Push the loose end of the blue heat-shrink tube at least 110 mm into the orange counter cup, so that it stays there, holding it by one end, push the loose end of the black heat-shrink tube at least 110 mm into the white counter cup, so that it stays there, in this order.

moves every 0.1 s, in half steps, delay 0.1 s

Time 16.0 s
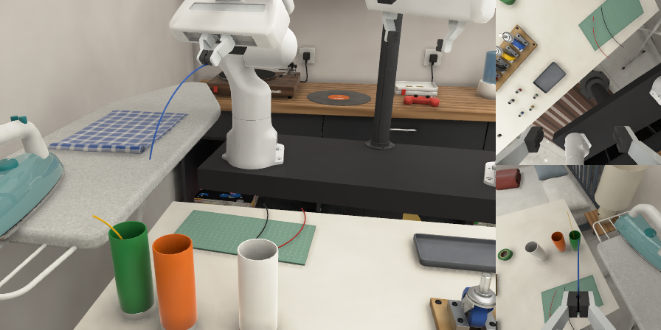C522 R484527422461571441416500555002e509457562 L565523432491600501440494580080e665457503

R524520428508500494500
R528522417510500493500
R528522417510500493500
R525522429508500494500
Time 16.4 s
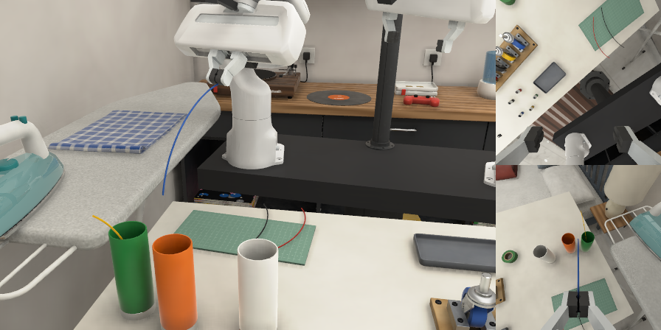C522 R489532406464577447417500556002e502458545 L565523432491600501440494580080e665457503

R518524443508500494500
R508534459508498494500
R497546473510498493500
R488552477513500490500
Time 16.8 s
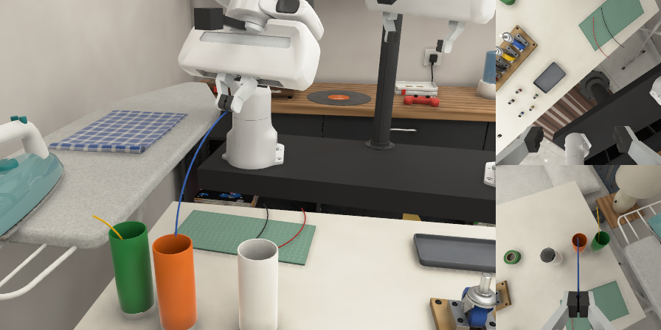C522 R492539394468582453417499555002e496463530 L565523432491600501440494580080e665457503

R483554477517500488500
R479558472520500487500
R476560471520500487495
R478558470518500487500
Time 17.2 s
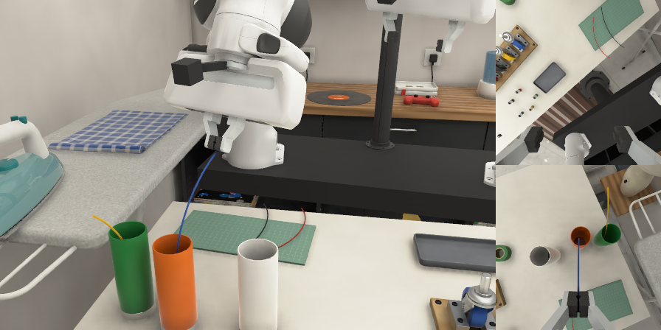C522 R488551389476591465417499555002e491469520 L565523432491600501440494580080e665457503

R481552473517500488500
R487540480511500491500
R490530487508500494500
R495514494
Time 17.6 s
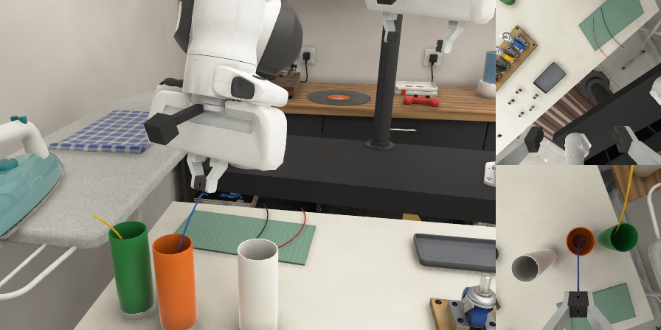C522 R484562383484596476417500555001e485477509 L565523432492600501440494580080e665457503

hold
R500498500
hold
R500500500500500500519
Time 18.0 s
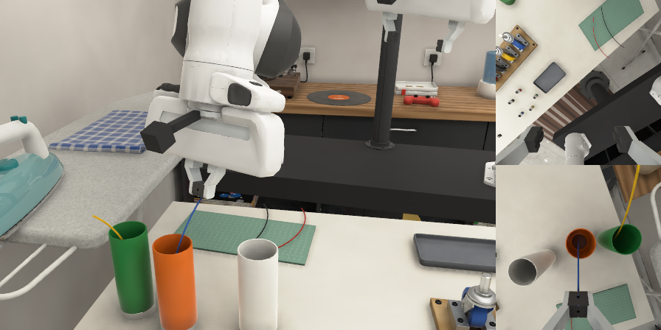C522 R484563383484596477417500555001e484479508 L565523432491600501440494580080e665457503

hold
hold
hold
hold
hold
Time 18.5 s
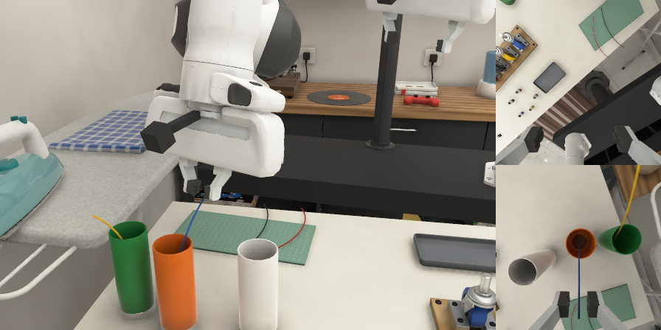C522 R484563383484596477417500555020e484479508 L565523432491600501440494580080e665457503

hold
hold
hold
R507480510493500503500
R515456524486500508500
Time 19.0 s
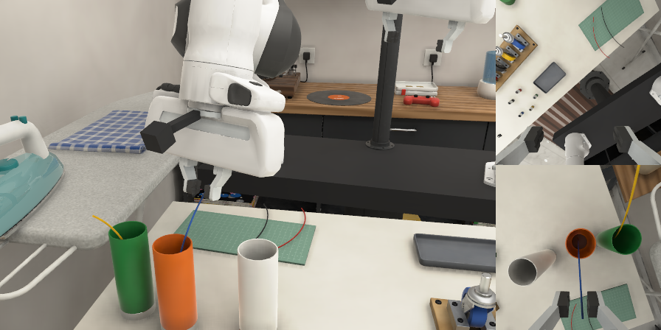C522 R484562383484596476417500555020e484479508 L565523432491600501440494580080e665457503

R524436539480500513500
R530440552478500514500
R528468573478500514500
R527500589478500514500
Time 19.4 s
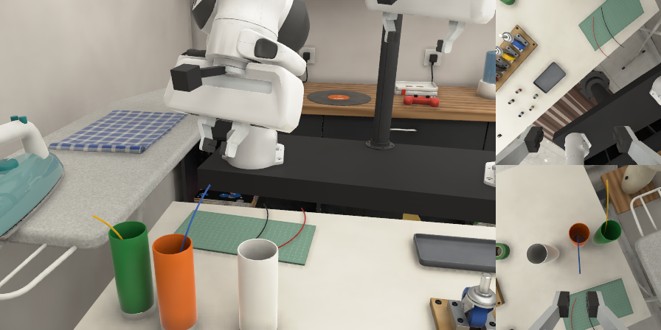C522 R490550393475589461417500555020e491468520 L565523432492600501440494580080e665457503

R525528594482500513500
R522538593483500512500
R521542591485500511500
R520542594487500510500
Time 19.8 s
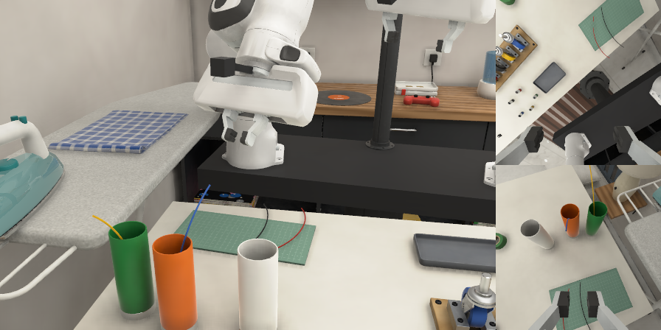C522 R495556414466579448417501555020e498460536 L565523432492600501440494580080e665457503

R522544593487498510500
R521546591485498511500
R521550589487496510500
R521554585489490509500
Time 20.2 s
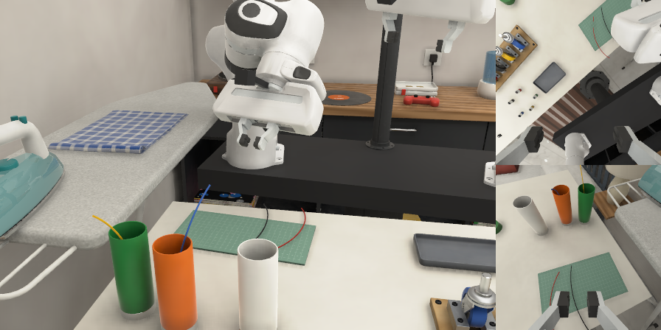C522 R501565435461569439416501554020e503458547 L565523432492600501440494580080e665457503

R520564579493482508500
R519572572494476505500
R516574565495474502500
R517572558496472502500
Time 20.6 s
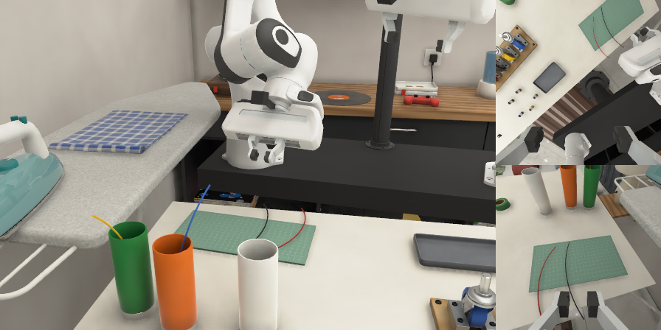C522 R505579452469562428409501541020e506457551 L565523432491600501440494580080e665457503

R514562546499476503500
R513550538499480503500
R509538531499484503500
R507528521501488502500
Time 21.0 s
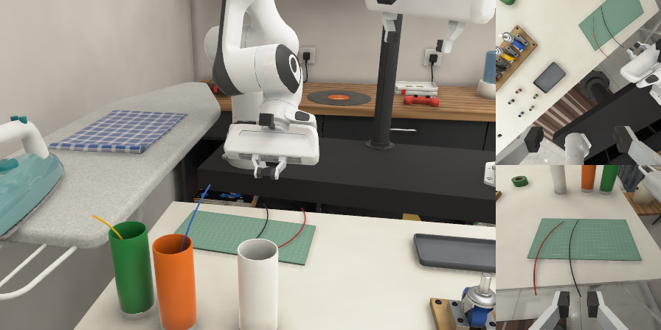C522 R508592462482560422403500523020e505458545 L565523432491600501440494580080e665457503

R504514509
R502504504
hold
hold
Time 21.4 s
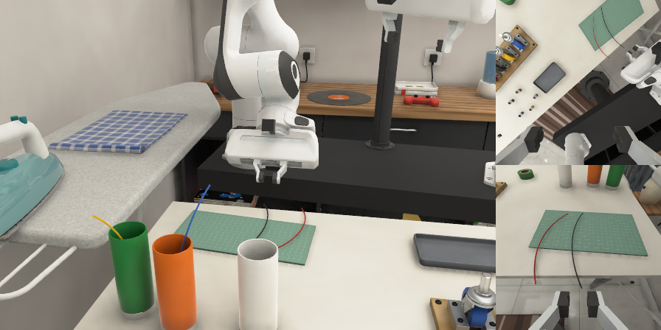C522 R509595464484560422402500520020e504459542 L565523432491600501440494580080e665457503

R496514491500500500494
R494526483500502500500
R495530480
R497524484
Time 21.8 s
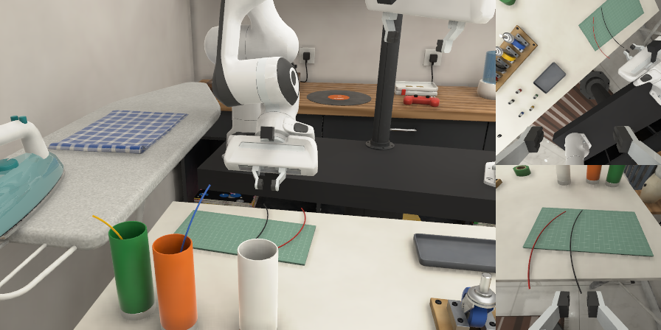C522 R508599462483560422402500521014e503460537 L565523432492600501440494580080e665457503

R497522488
R497518488499502498500
R499516492
R499516494
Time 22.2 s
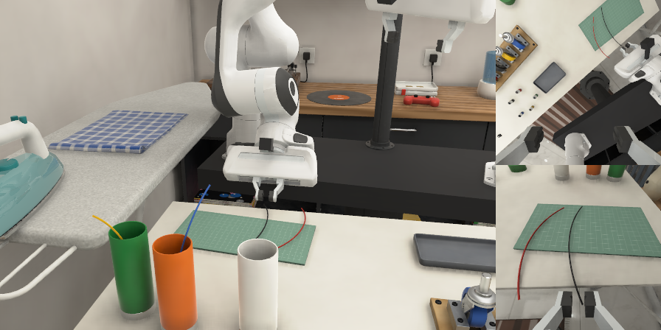C522 R507603459483560422402500521014e500463529 L565523432491600501440494580080e665457503

R500512496
R498508496
R499506498
hold
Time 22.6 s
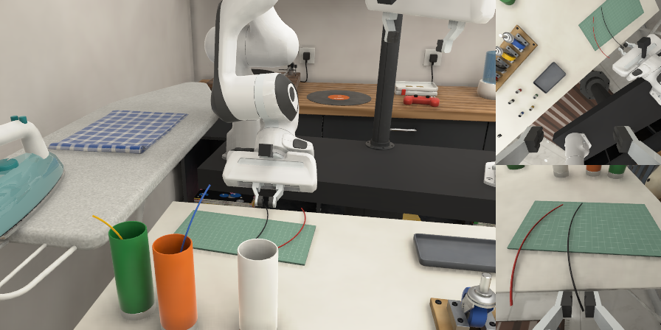C522 R507606458483560422402500522014e499465525 L565523432491600501440494580080e665457503

hold
hold
R500500500500500500492
hold
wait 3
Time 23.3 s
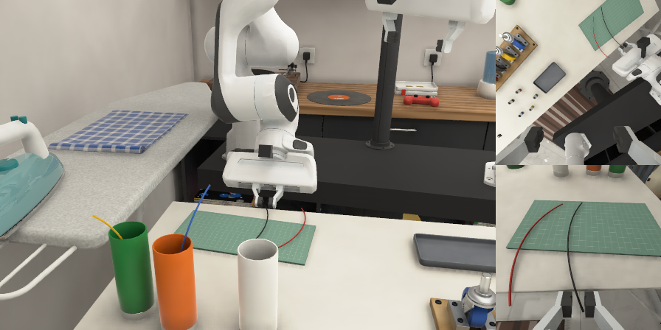C522 R507606458483560422402500521005e499465525 L565523432491600501440494580080e665457503

hold
hold
hold
R499480498500506500500
R498460496500512500500
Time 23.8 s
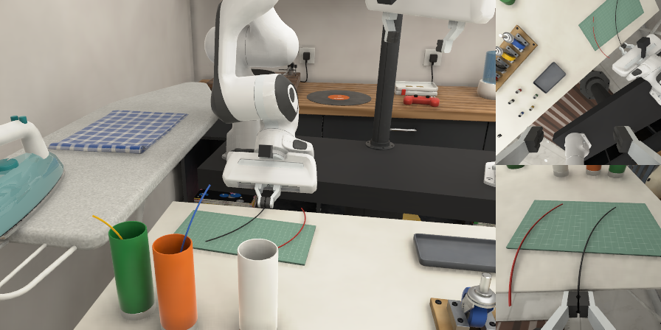C522 R507606458483560422402500521002e499465525 L565523432491600501440494580080e665457503

R499442494500516500500
R496432491500520500500
R496426486501518502500
R496426482503512501500
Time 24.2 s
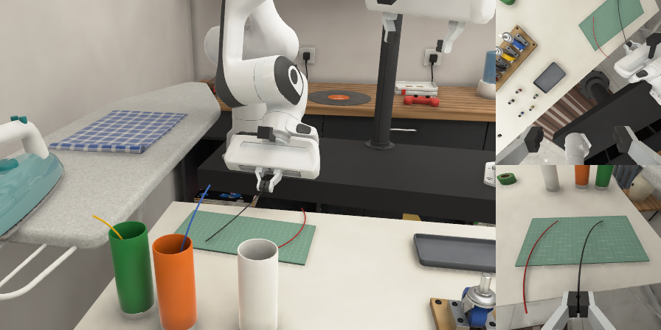C522 R507594457474560425406500533002e503460538 L565523432492600501440494580080e665457503

R497424473
R500420465502498499500
R502414455504494498500
R499408450505490498500
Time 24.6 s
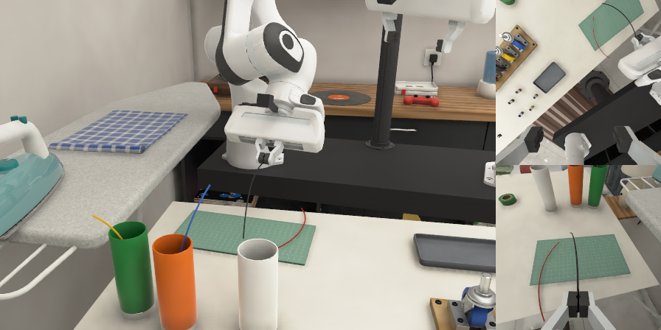C522 R506577451470561427407499538002e506457552 L565523432491600501440494580080e665457503

R499404448505488498500e513500529
R499406450504490498500
R502416455504490498500
R501428462503492497500
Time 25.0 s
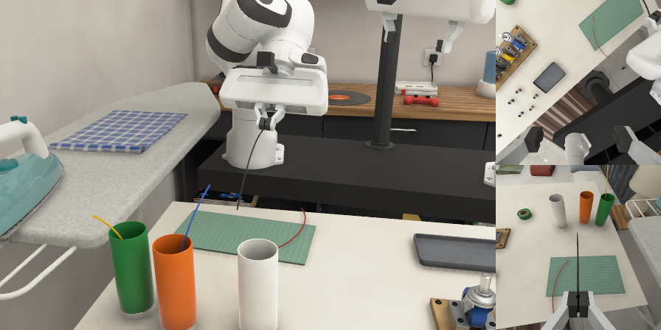C522 R507556441476565428405499530002e509457559 L565523432491600501440494580080e665457503

R501434464501492497500
R504432465500492500500e486498517
R500434467502494499500
R499444474501494497500
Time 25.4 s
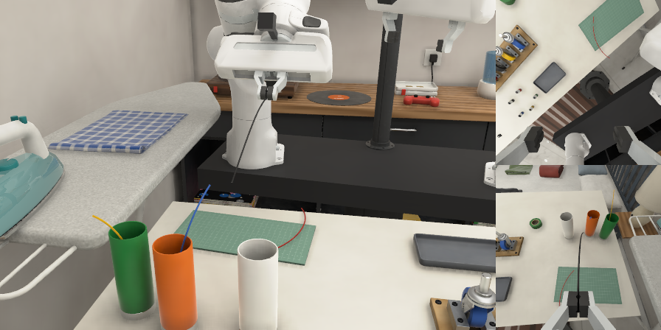C522 R507541432482567428403499524002e509457563 L565523432491600501440494580080e665457503

R501454478501494497500
R499466483
R499476487500498500500
hold
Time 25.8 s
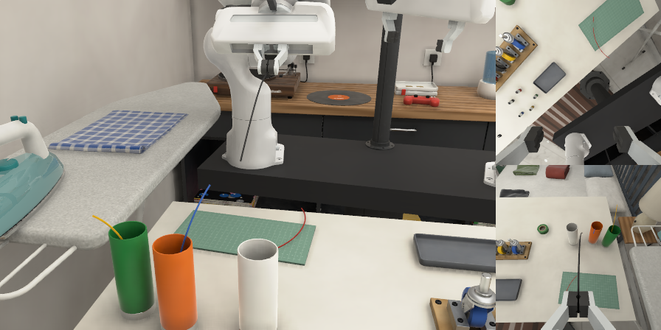C522 R507530427486568428402500520002e503457565 L565523432491600501440494580080e665457503

hold
R500500500
hold
hold
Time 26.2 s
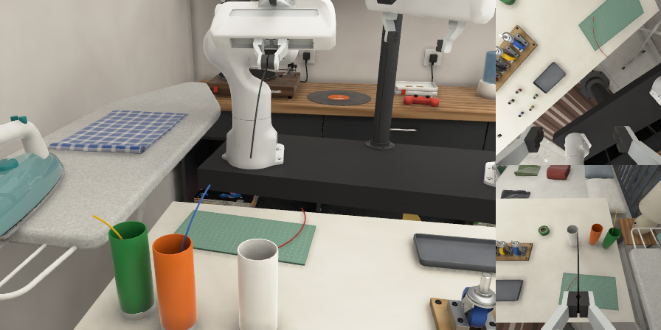C522 R507529426486568428402500519002e503457565 L565523432491600501440494580080e665457503

hold
hold
hold
hold
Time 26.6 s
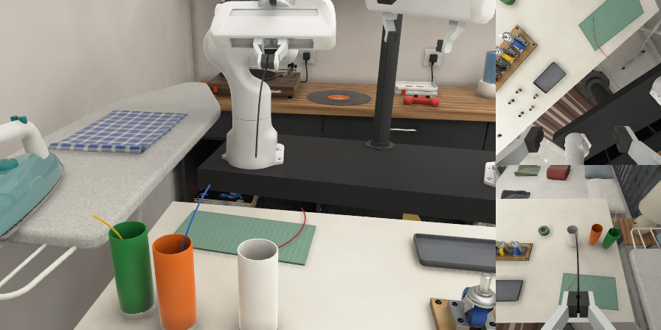C522 R507529426486568428402500519002e503457565 L565523432491600501440494580080e665457503

hold
hold
hold
hold
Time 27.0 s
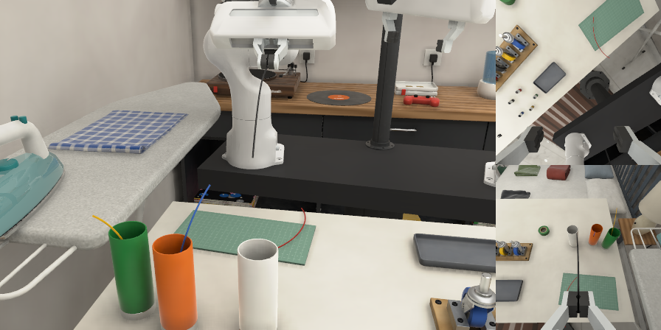C522 R507529426486568428402500519002e503457565 L565523432491600501440494580080e665457503

hold
hold
hold
hold
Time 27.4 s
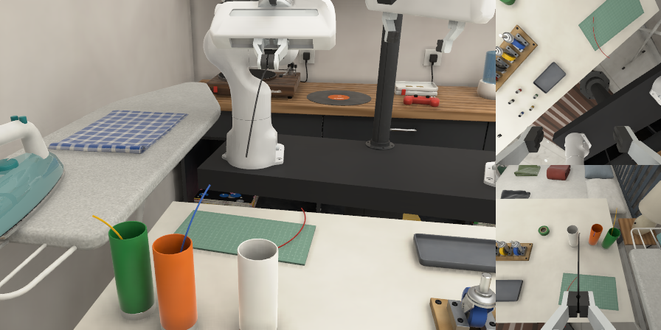C522 R507529426486568428402500519002e503457565 L565523432491600501440494580080e665457503

hold
hold
hold
hold
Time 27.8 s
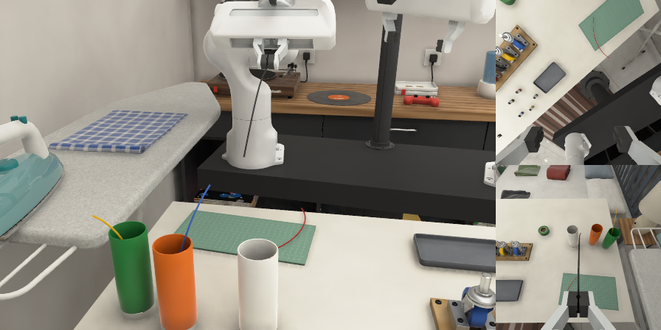C522 R507529426486568428402500519002e503457565 L565523432491600501440494580080e665457503

hold
hold
hold
hold
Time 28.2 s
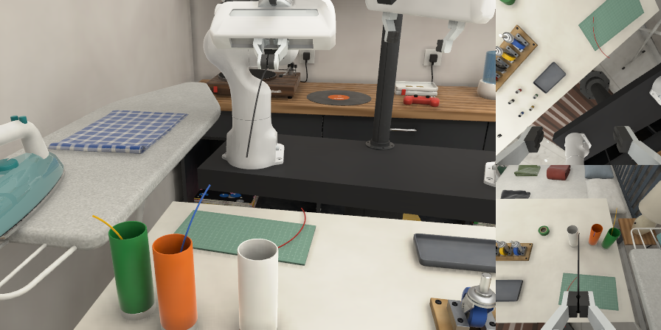C522 R507529426486568428402500519002e503457565 L565523432491600501440494580080e665457503

hold
hold
hold
hold
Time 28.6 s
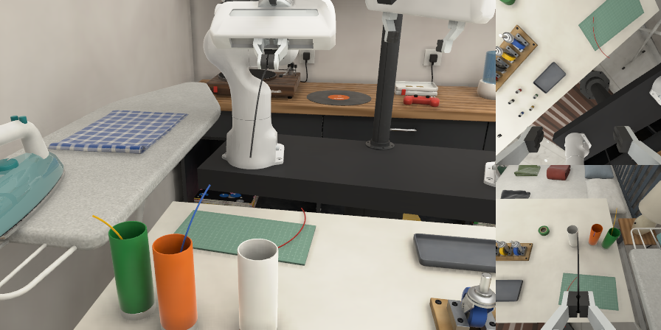C522 R507529426486568428402500519002e503457565 L565523432491600501440494580080e665457503

hold
hold
hold
R500502480506500499500
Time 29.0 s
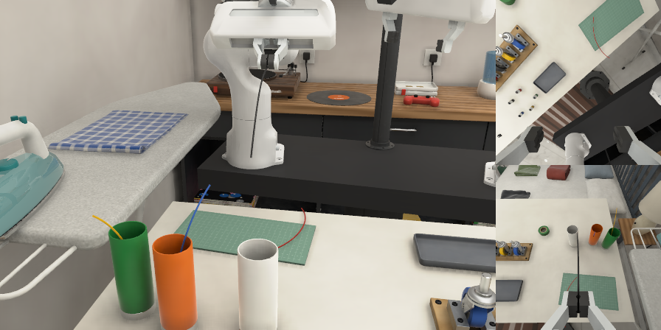C522 R507529426486568428402500519002e503457565 L565523432491600501440494580080e665457503

R501502458514500498500
R502506436524500496500
R500506423528500494500
R503506413531502495500
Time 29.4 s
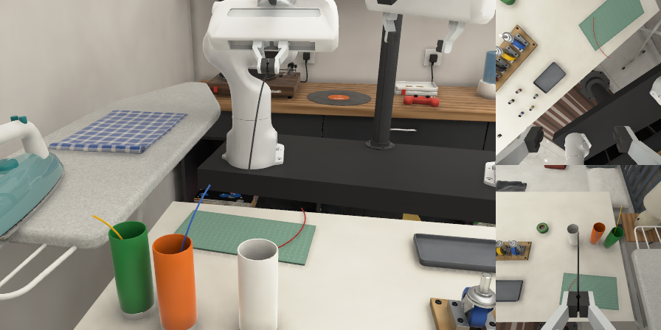C522 R507529418487576436402500519002e500457556 L565523432492600501440494580080e665457503

R503506413532502494500
R503508424528500494500
R501516438522500495500
R500530456516500497500
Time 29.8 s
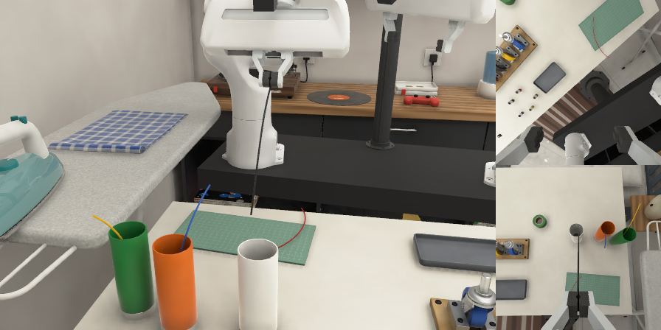C522 R507531399491589456402500520002e502461536 L565523432491600501440494580080e665457503

R498544470514500498500
R496556476514500498500
R495560474514500496500
R495566469518500496500
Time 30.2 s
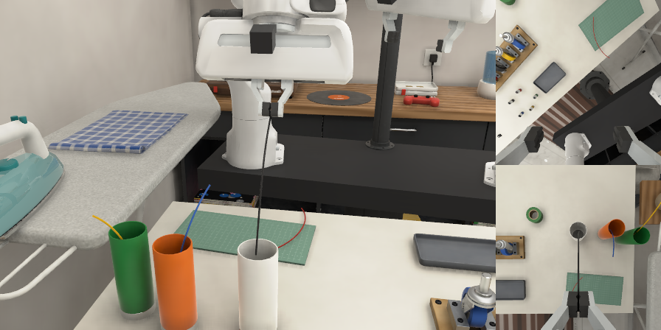C522 R507539392493594466402500519002e504466523 L565523432491600501440494580080e665457503

R492566468520500495495
R492562468518502496500
R492554473514500498500
R498542477510500498500
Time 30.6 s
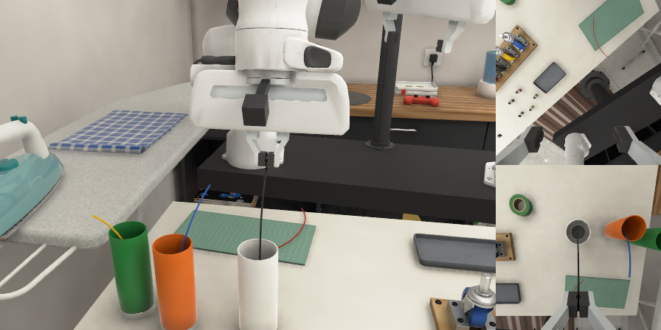C522 R505555385496598482402500520002e504475510 L565523432491600501440494580080e665457503

R500532485508500499500
R497516493
hold
hold
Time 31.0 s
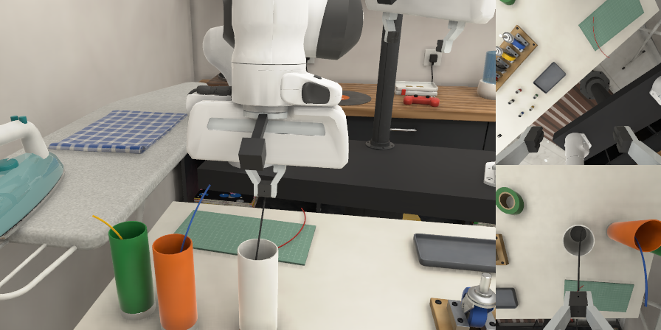C522 R505562381497599489402500519000e504481503 L565523432491600501440494580080e665457503

hold
R500500500500500500520
hold
hold
hold
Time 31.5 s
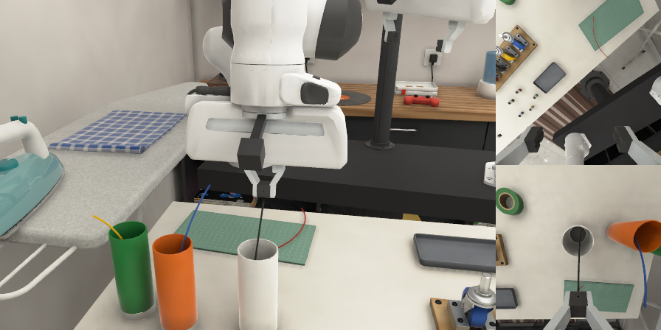C522 R505562381497599488402500519000e503481503 L565523432491600501440494580080e665457503

hold
hold
R501496502498500501500
R504484514492500501500
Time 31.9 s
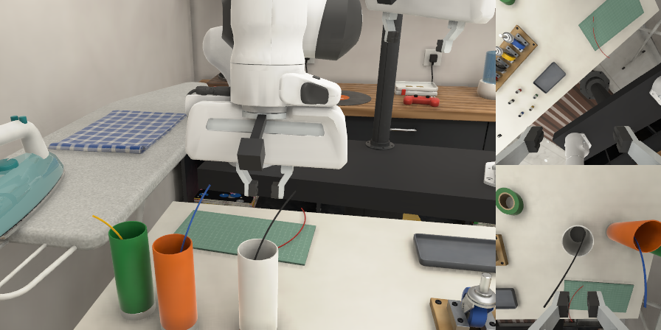C522 R505562381497599488402500519020e503481503 L565523432491600501440494580080e665457503

R506468528484500503540
R509452544474500505540
R510442552469500505540
R512438556468500506540
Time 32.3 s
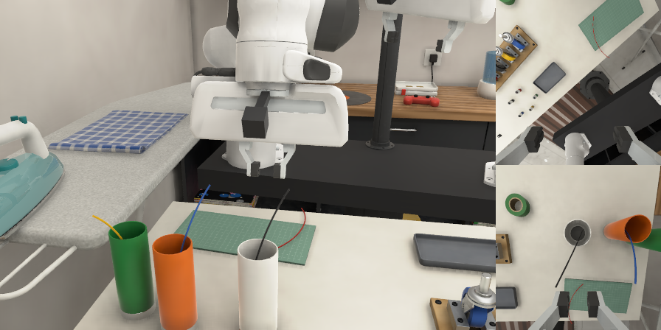C522 R506556387495597476402500520020e504472513 L565523432491600501440494580080e665457503

R509442553470500507540
R510452546476500504540
R507460536480500505540
R505472526485500505539
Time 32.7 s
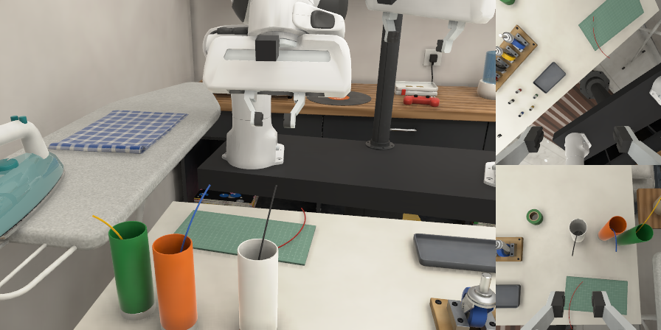C522 R508543399491589454402500520041e503462532 L565523432492600501440494580080e665457503

R504480518488500503500
R502490510
hold
R500500500
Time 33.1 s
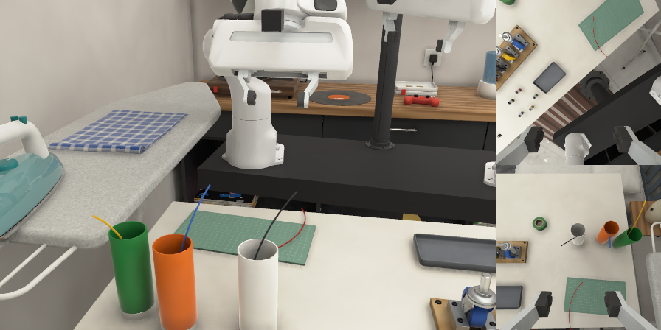C522 R509538403489584446402500520060e502460538 L565523432491600501440494580080e665457503

hold
hold
hold
hold
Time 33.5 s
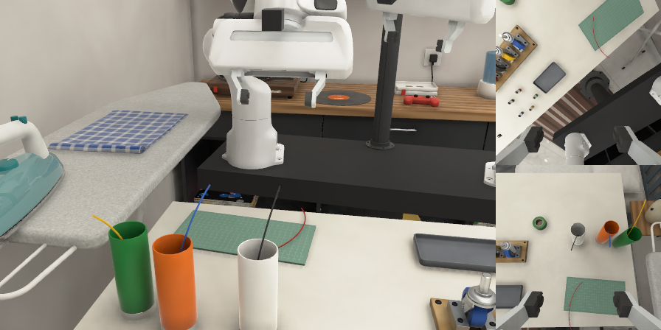C522 R509538403489584447402500520080e502460539 L565523432491600501440494580080e665457503

hold
hold
hold
hold
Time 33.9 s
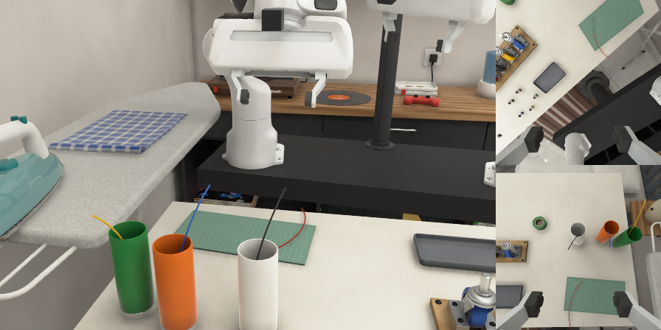C522 R509538403489584447402500520080e502460538 L565523432491600501440494580080e665457503

hold
hold
hold
hold
